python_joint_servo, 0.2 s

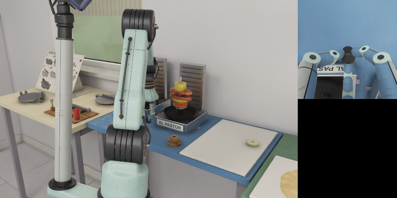R joints -21 10 110 -4 50 -26, 392 154 74, 1 1 -100, 65 76 1, 17, tips 0 -14 145, 15 8 146, -14 10 146. Torso joints 194. Base. Camera -677 -420 580, 84 45 -32, 46 -89 -2
arm.servo_j([-0.366, 0.178, 1.913, -0.075, 0.872, -0.459])
arm.gripper.move(0.017)
arm.move_thumb(0.000, -0.014, 0.145)
arm.move_index(0.015, 0.008, 0.146)
arm.move_middle(-0.014, 0.010, 0.146)
torso.move(0.194)
base.move(0.000, 0.000, 0.000)

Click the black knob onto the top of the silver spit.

arm.servo_j([-0.323, 0.160, 1.797, -0.061, 1.004, -0.518])
arm.gripper.move(0.041)
arm.move_thumb(0.000, 0.021, 0.117)
arm.move_index(-0.029, -0.017, 0.099)
arm.move_middle(0.028, -0.016, 0.100)
